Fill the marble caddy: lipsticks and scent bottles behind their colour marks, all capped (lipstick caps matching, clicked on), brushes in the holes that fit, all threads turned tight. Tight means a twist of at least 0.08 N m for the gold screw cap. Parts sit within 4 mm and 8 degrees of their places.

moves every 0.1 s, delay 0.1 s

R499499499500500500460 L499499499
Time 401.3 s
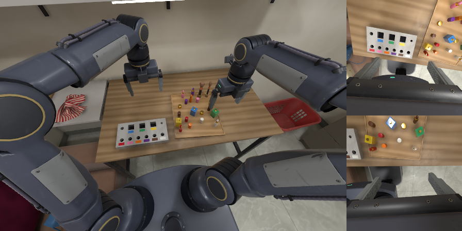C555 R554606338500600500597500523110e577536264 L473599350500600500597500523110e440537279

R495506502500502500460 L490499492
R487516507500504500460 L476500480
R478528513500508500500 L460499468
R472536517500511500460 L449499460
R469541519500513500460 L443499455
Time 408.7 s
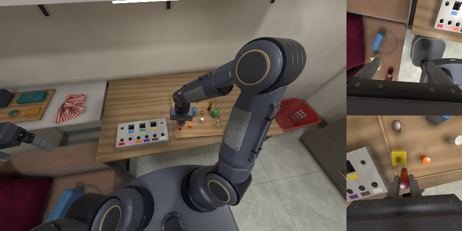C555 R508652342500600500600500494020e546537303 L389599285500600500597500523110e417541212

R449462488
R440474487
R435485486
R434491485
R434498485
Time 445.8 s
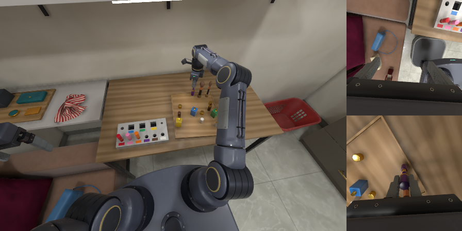C555 R537652417500600500537500593020e554576343 L389599285500600500597500523110e417542212

R500516498
R501519499
R501517499
R500516499
R500514498
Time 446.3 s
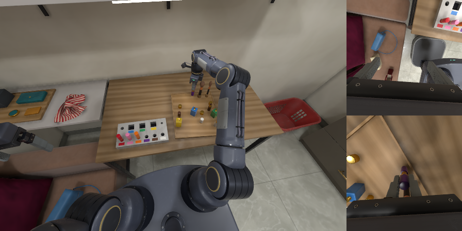C555 R537661417500600500537500593020e554579344 L389599285500600500597500523110e417542212

R501512498
R501511498
R501515498
R502517497
R502517497
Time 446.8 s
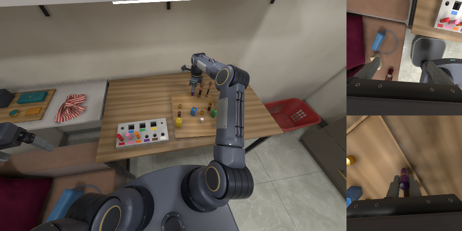C555 R537663418500600501537499593020e555580345 L389600286500600500597500523110e417541213

hold
hold
hold
R500491497
R497471494
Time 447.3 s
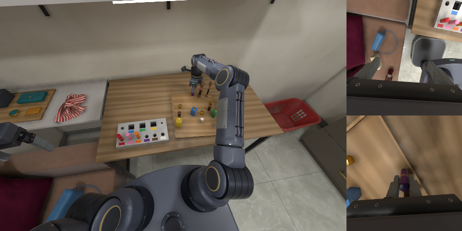C555 R537664416500600500537500593020e554580345 L389600285500600500597500523110e417541212

R487454485500502500500
R477452472500503500500
R470461463500503500500
R466471458500503500500
R462479454499503500500
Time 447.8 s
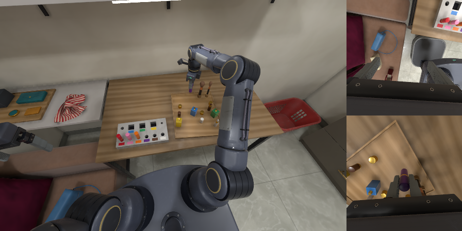C555 R527645405500600500541500591020e553561333 L389599285500600500597500523110e417541212

R461484454499503500500
R461489454
R461492453500503500500
R461495452500503500500
R461497452499503500500
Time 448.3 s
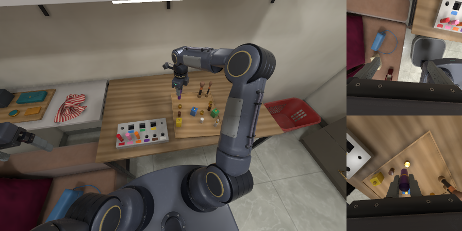C555 R506639381501600500546499589020e548548321 L389599285500600500597500523110e417541212

R461499453499503500500
R461501453500503500500
R460504452500503501500
R461507452500503501500
R462510453499503500500e480498496
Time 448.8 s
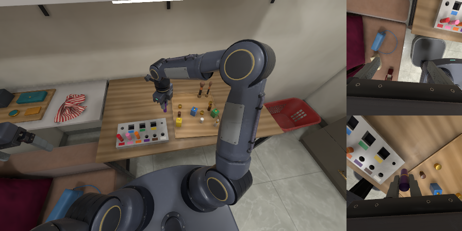C555 R485639357500600500550500586020e539544315 L389599285500600500597500523110e417541212

R461513453499502500500
R463519455500502500500
R465525458500503501500
R475528469500503501500
R484528480
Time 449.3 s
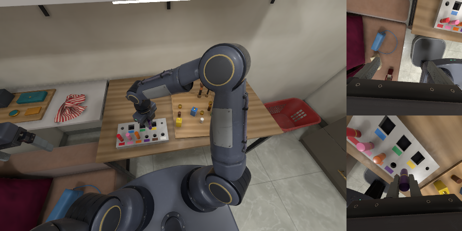C555 R466650335500600500554500584020e524546314 L389600285500600500597500523110e417541212

R494518491500501500500
hold
hold
hold
hold
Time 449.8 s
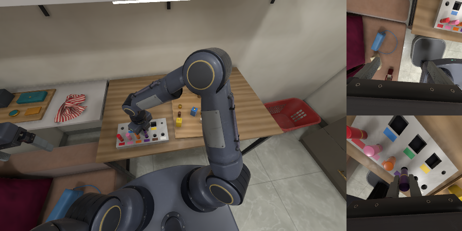C555 R463656331501600500556500583020e521547315 L389600285500600500597500523110e417541212

hold
R502499499
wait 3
R501502500
R500506500
R501508499
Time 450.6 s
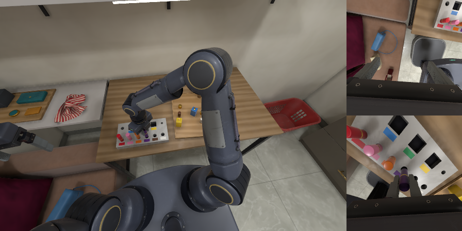C555 R463657331501600500556500583020e520548315 L389600285500600500597500523110e417541212

R501509499
R501510499
R501510499
R502509499
R501507500
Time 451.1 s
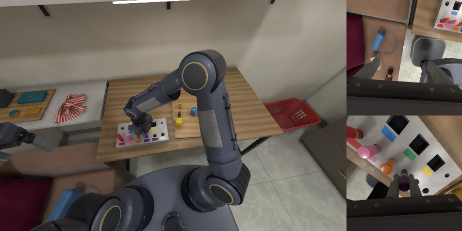C555 R463662331501600500556500583020e518550316 L389600285500600500597500523110e417541212

R501504499
R501501499
hold
hold
R501499499500500500513
hold
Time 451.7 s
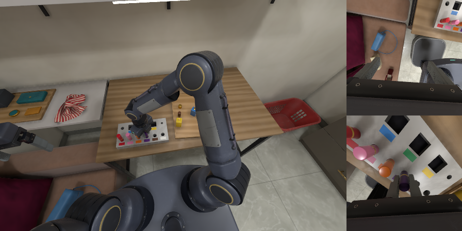C555 R463663331501600500556500583020e517550317 L389600285500600500597500523110e417541212

hold
hold
R501499500
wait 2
R501499499
R501497499
R501493499
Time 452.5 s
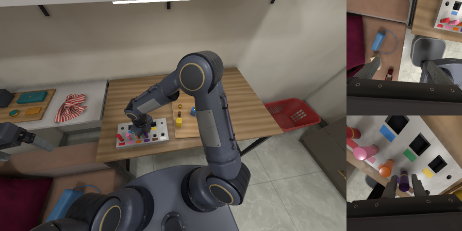C555 R463663331501600500556500583033e517550317 L389600285500600500597500523110e417541212

R501481499
R503467500
R509454506500501501500
R517452513500503500500
R530465524500504500500
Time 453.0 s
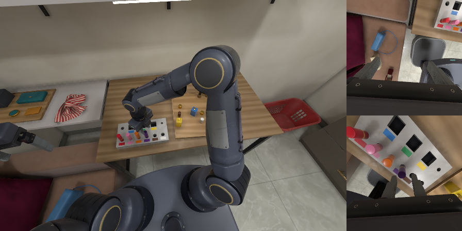C555 R466646334500600500557500582033e527544312 L389600285500600500597500523110e417541212

R541482533500505500500
R549497539500506500500
R550505540500506500500
R549511539500505500500
R547514538500505500500
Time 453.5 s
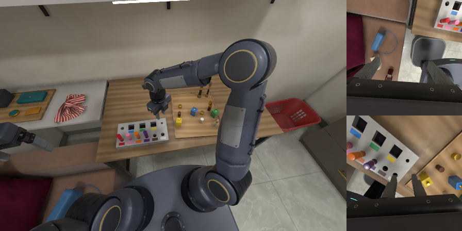C555 R491644355500600499565501576033e542543314 L389600285500600500597500523110e417541212

R547517537500506500500
R546519537501506500500
R539520531501505500500
R528518522501503500500
R515511512
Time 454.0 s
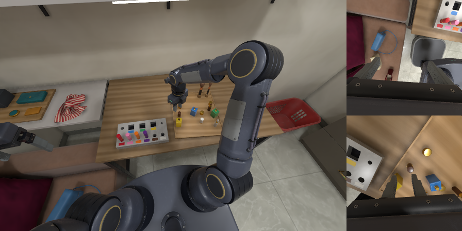C555 R510653369500600500571501570033e549548320 L389600285500600500597500523110e417541212

R506504504500501500500
hold
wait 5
R500500499
hold
hold
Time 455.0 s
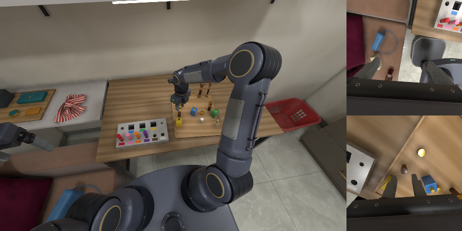C555 R511655371500600500572501570033e549549321 L389600285500600500597500523110e417541212

R500499499
R500510499
R500529499
R501541499
R501540499
R501527499501500500500
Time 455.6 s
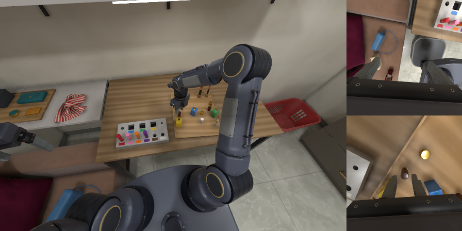C555 R511667371500600499571501570033e546555328 L389600285500600500597500523110e417541212

R501512499
hold
hold
hold
R501501500500500500467
R501502500
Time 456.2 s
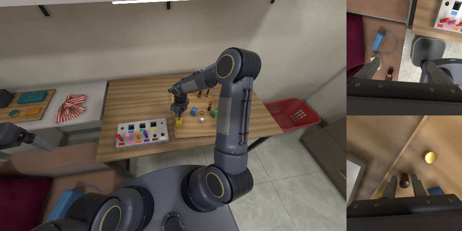C555 R511672371500600500571500570033e545556329 L389600285500600500597500523110e417541212

hold
hold
hold
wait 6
R501497500
R503485500
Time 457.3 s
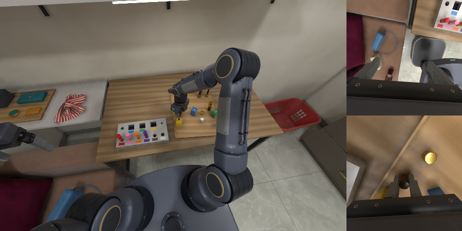C555 R511673371500600500571500570020e545556330 L389600285500600500597500523110e417541212

R507471501
R520461504
R534460507
R545465510
R551472511
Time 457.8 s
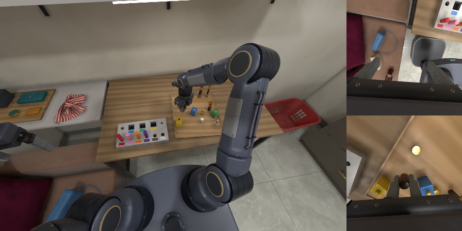C555 R521657373500600500571500570020e555548320 L389600285500600500597500523110e417541212

R556480513
R557486513
R559492513
R556498512
R546506510
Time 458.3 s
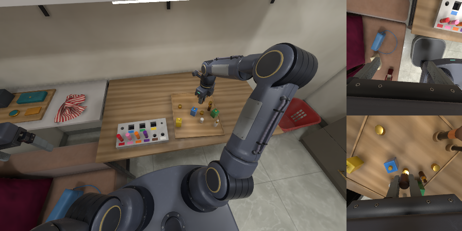C555 R550649380500600500571500570020e567548316 L389600285500600500597500523110e417541212

R535512507
R518510503
hold
hold
hold
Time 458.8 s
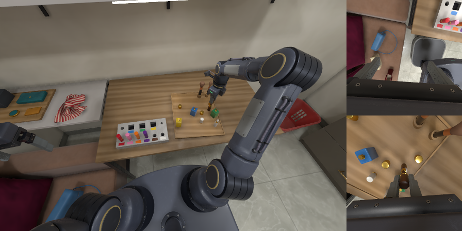C555 R562653382500600500571500570020e570550317 L389600285500600500597500523110e417541212

R499508500
R499516500
R499520499
R500517499
R500515499
